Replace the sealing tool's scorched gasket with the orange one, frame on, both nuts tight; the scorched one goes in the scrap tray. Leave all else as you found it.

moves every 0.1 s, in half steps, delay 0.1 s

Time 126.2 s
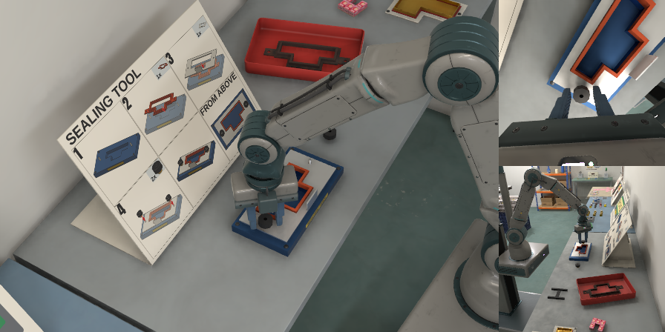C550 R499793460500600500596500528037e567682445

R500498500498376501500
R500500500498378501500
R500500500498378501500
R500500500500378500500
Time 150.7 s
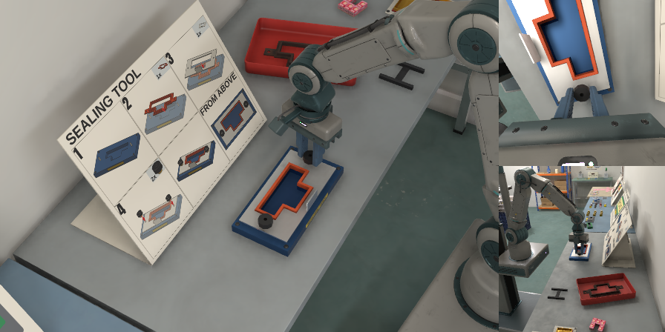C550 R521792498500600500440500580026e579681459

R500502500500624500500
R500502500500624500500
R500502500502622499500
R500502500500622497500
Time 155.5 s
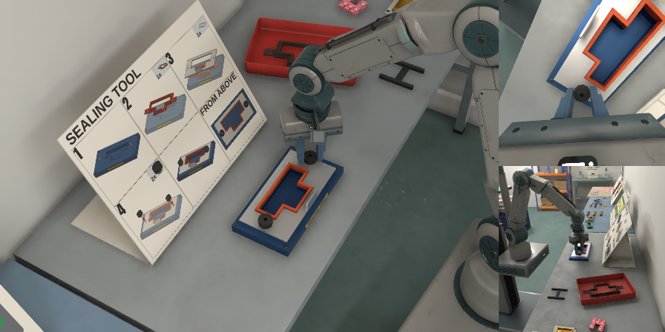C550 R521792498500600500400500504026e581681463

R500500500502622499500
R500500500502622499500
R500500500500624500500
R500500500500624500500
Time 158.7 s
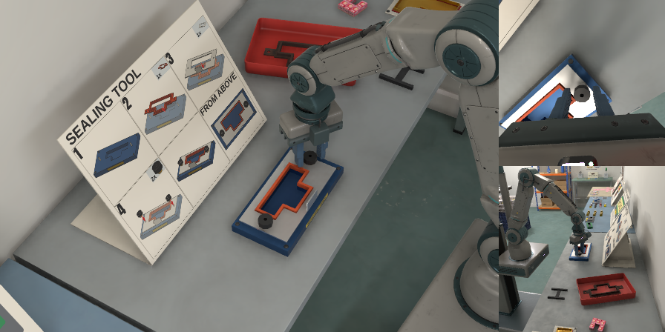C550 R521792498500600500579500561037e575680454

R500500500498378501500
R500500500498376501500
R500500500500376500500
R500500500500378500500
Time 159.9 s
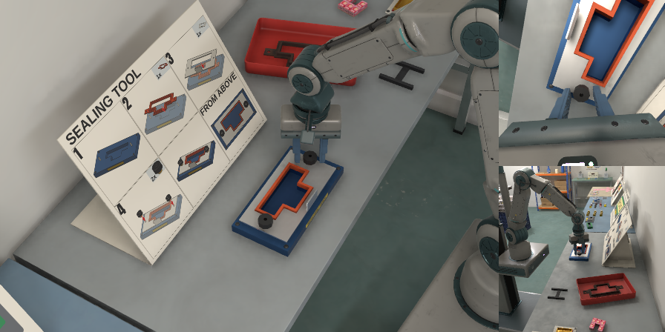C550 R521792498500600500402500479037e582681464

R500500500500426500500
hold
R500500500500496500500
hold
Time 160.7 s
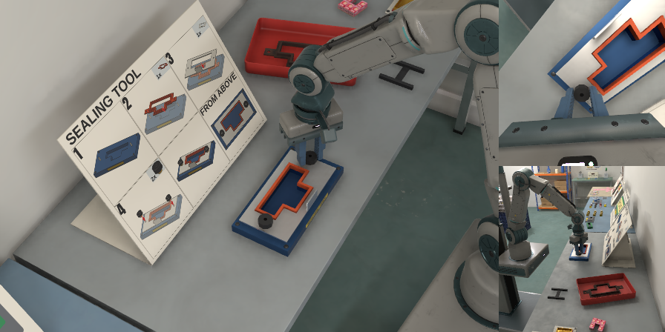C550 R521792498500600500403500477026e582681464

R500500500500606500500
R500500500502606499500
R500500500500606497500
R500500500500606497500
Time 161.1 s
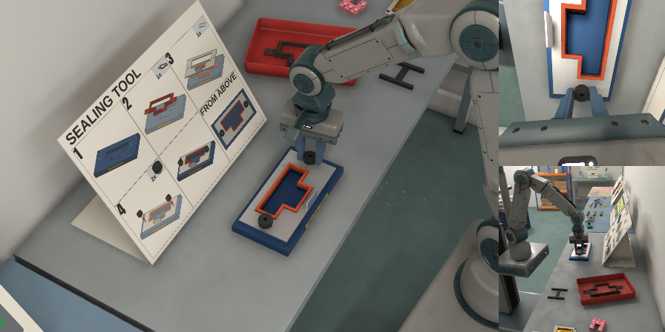C550 R521792498500600500410500543026e580681462

R500500500500606497500
R500500500500606497500
R500500500499606498500
R500500500499606498500
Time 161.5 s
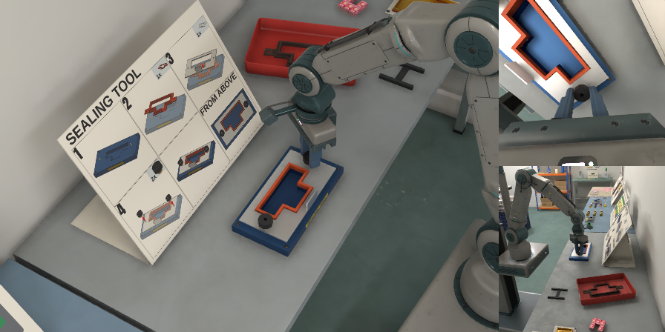C550 R521792498500600500475500597026e578680458

R500500500499606498500
R500500500499606498500
R500500500499608498500
R500500500500608497500
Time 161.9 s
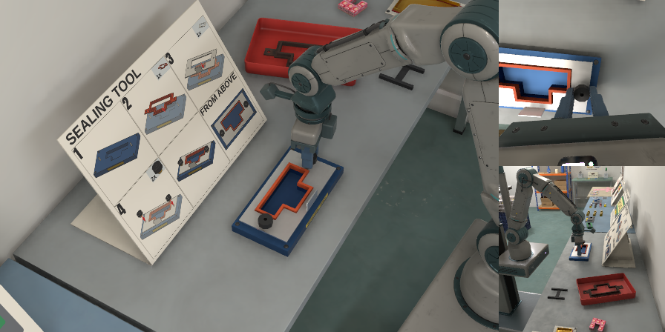C550 R521792498500600500541500591026e576680456

R500500500502606499500
R498500501502606499500
R498500501502606499500
R498500501502606499500
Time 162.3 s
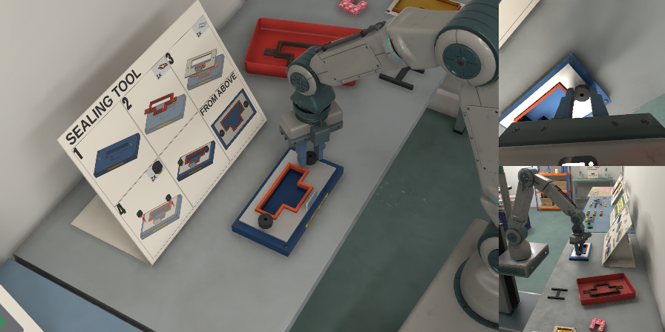C550 R521792498500600500593500536026e574681454

R500500500502606499500
R501500502502606499500
R501500502502606499500
R501500502502606496500
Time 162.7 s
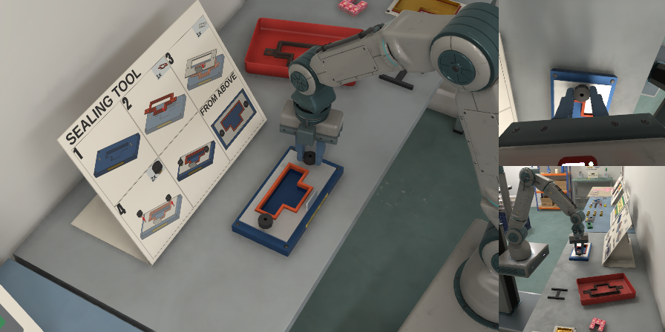C550 R521792498499600500588501452026e572681451

R501500502502604496500
R501500502500588497500
R501500502502572499500
R501500502502564499500
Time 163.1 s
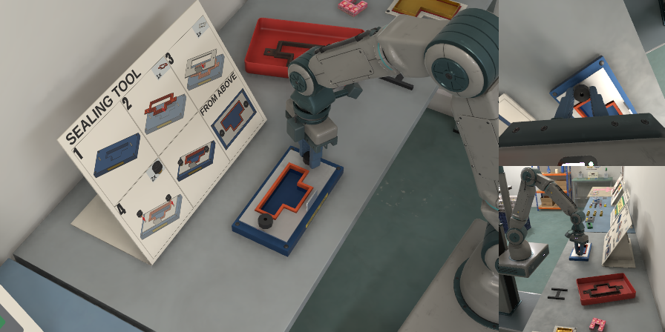C550 R521792498500600500541500409026e570681448

R500498500500562500500
R500498500500562500500
R500498500500562500500
R501498502500562500500e496500498
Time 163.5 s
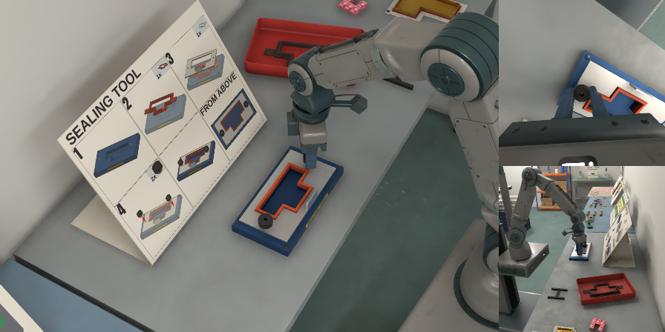C550 R521792498500600500497500400026e568681446

R501498502502560499500
R500498500500546500500
R500498500500532500500
R500498500500526500500
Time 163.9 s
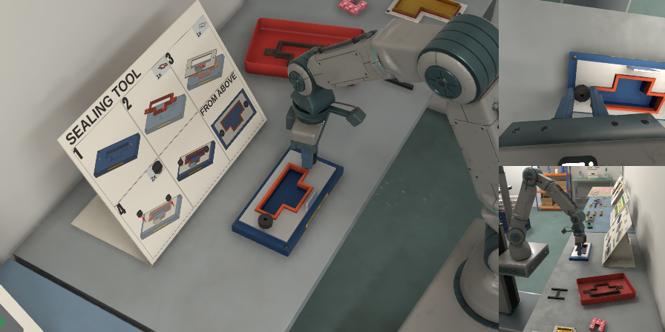C550 R521792498500600500465500406026e567681446

R500500500500492500500
hold
hold
hold
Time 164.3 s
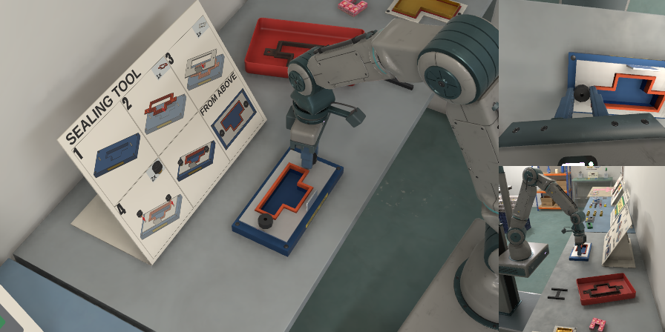C550 R521792498500600500468500405026e567681446

hold
R500500500500498500515
hold
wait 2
R500492500
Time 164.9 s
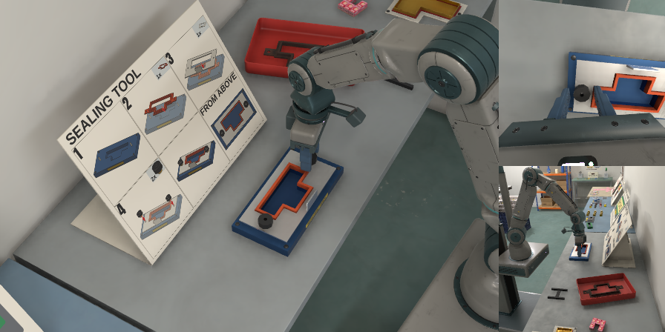C550 R521792498500600500468500405041e567681446

R500474500
R503452498500500500505
R508436494
R520430487500500500522
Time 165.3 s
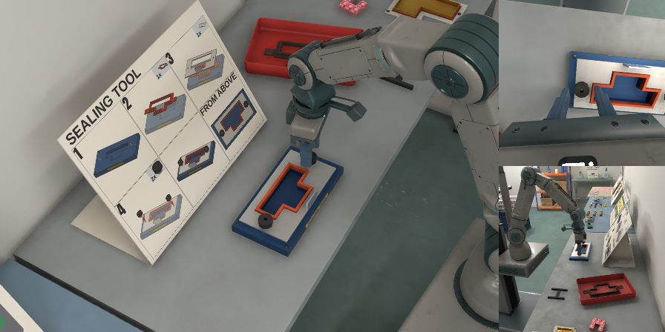C550 R521785498500600500468500405046e573679444

R536430474
R546434464500500500512
R549440462
R541452468
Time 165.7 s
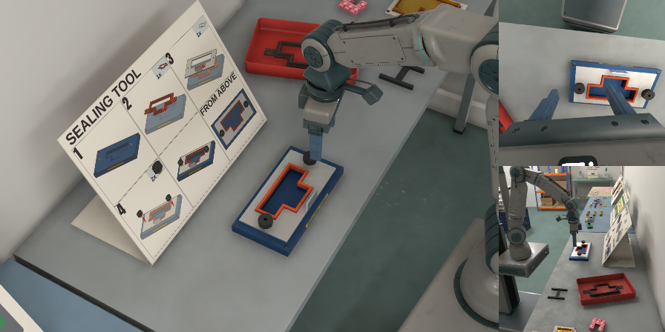C550 R529771492499600500469500405080e591674439

R531466475
R519480485
hold
R502498499
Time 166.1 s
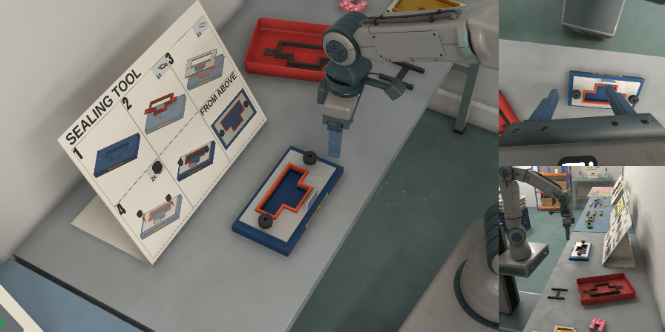C550 R534765487499600500469500405080e599673438

hold
hold
hold
hold
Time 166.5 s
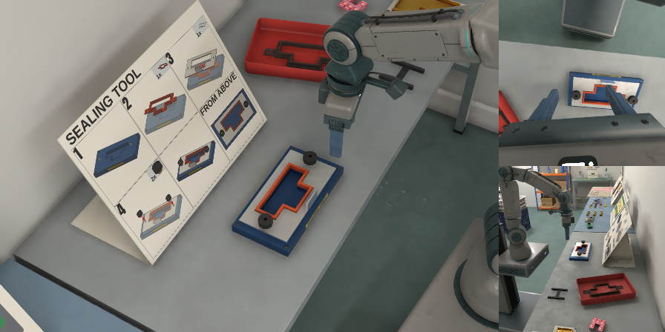C550 R535765487500600500469500405080e599673438

hold
hold
hold
hold
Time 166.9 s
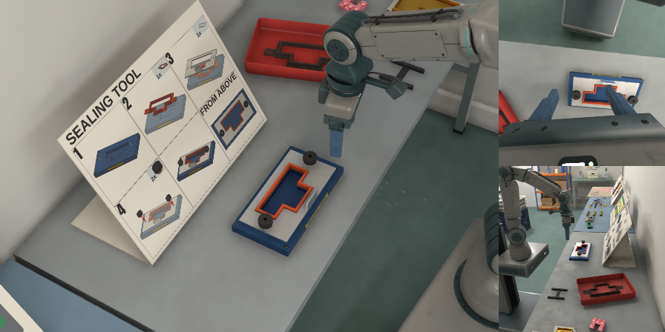C550 R535765487500600500469500405080e599673438

hold
hold
hold
hold
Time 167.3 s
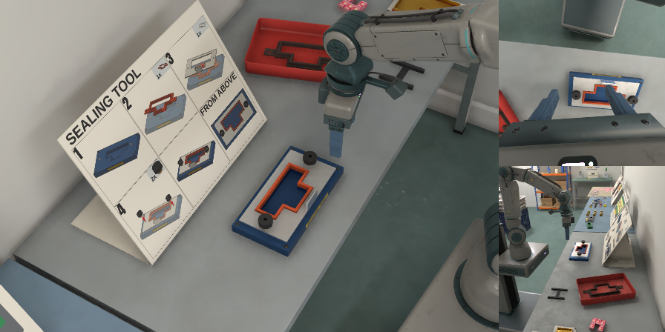C550 R535765487500600500469500405080e599673438

done
